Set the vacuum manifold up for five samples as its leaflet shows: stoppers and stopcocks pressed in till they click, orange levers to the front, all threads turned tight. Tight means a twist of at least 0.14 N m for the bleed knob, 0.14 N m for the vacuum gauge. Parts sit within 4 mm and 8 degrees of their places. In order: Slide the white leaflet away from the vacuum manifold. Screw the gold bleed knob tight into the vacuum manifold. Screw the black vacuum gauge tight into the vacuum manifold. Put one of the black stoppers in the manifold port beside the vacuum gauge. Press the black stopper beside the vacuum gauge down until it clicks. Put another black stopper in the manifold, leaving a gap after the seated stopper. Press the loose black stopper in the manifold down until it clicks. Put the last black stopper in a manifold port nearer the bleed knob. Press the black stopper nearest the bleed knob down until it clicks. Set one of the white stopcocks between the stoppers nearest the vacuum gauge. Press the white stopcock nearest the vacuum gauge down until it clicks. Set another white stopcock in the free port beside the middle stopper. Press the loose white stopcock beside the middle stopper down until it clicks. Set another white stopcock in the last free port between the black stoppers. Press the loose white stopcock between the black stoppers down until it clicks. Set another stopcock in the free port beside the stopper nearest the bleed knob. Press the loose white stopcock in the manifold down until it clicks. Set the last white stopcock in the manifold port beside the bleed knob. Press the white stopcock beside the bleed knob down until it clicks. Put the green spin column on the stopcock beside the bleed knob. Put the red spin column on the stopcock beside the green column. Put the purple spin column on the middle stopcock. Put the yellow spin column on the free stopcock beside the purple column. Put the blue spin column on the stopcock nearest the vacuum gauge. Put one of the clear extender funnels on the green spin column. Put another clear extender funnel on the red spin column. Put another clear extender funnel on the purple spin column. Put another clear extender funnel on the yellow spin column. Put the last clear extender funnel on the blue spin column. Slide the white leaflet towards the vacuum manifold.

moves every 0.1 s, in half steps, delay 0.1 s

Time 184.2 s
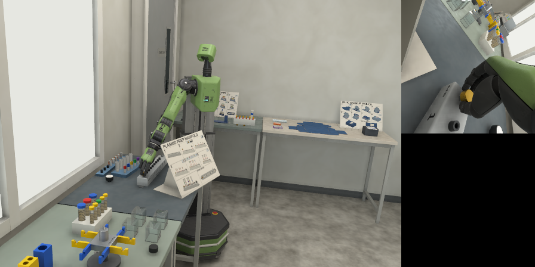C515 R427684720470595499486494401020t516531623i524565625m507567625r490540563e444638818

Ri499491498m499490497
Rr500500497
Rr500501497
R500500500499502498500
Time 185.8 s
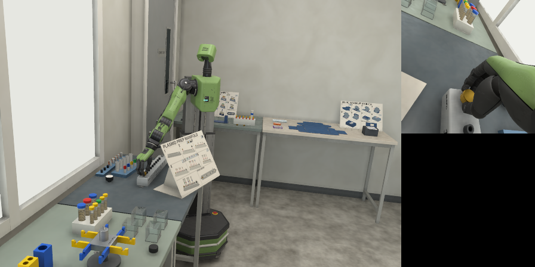C515 R427684720501600491439494421018t510531623i524563625m507567625r490543556e443637818

R496498506493516490500
Rt512523491m499485494
hold
hold
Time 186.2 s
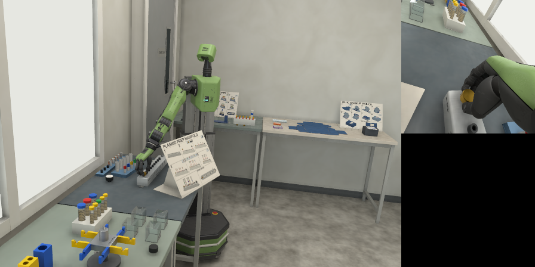C515 R427684720505599488433494426018t511532623i524563625m506567625r490543556e442638819

Rt506512497i499494499m500492498
Rt499500500i500499500m501500500
Rt499499500i500501500m500501500
Rt499498500i499503500m500502500
R499500503t500497500i499503500m499503500
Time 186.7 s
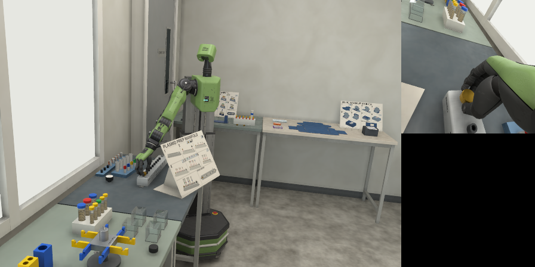C515 R427684720505599488433494426022t510530623i525565625m507568626r490543556e442638819

Rt500496500i500503500m500504500
Rt500497500i500502499m500502500
hold
Rt501498500m500499500r500499501
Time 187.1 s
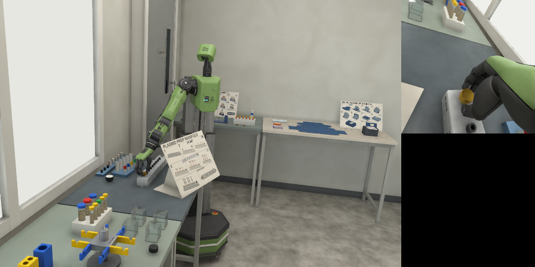C515 R427684720505599488433494426029t510526623i524569625m507572626r490543556e442638819

Rt503498501i500501501r500499505
Rt504498501i499501501r500499505
Rt503498501r500499505
Rt502499500r500499505
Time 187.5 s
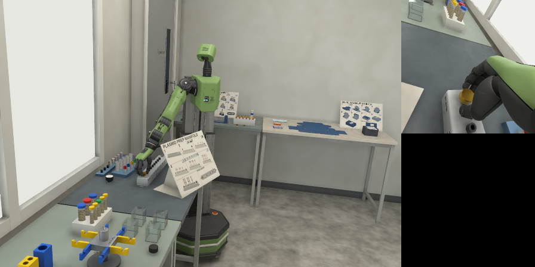C515 R427684720505599488433494426032t513524624i524570625m507571626r490542561e442638819

Rr500499504
Rt501500500r500499503
R500492500t501492500i500508500m500508500
R500476500500502500500t501484500i500517500m500516500r500499501
